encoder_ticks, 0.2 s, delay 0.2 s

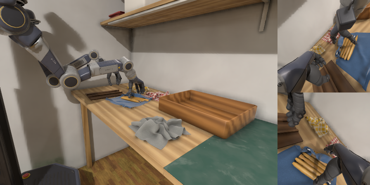R joints -28 45 32 58 -3 -65 -33, 637 -35 795, 0 0 -100, 85 52 0, 96, tips 15 -12 123, 22 106 124, 4 106 126, -13 107 121, -28 102 103. L joints -2 23 -13 96 -1 -79 10, 547 108 849, 5 -1 -100, -99 10 -5, 34, tips 15 -22 125, 21 -72 126, 4 -71 125, -13 -72 122, -27 -74 109. Torso joints 553. Base. Camera 226 -893 1070, 44 86 -27, 89 -46 1
1728,2557,2410,2704,2017,1305,1671,96,15,-12,123,22,106,124,4,106,126,-13,107,121,-28,102,103,2023,2309,1903,3144,2033,1150,2160,34,15,-22,125,21,-72,126,4,-71,125,-13,-72,122,-27,-74,109,553,0,0,2048

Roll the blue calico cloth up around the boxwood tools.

1732,2547,2411,2683,2024,1334,1665,96,15,-12,123,22,106,124,4,106,126,-13,107,121,-28,105,102,2023,2309,1903,3144,2033,1150,2160,34,15,-22,125,21,-72,126,4,-72,125,-12,-72,122,-27,-74,109,553,0,0,2048
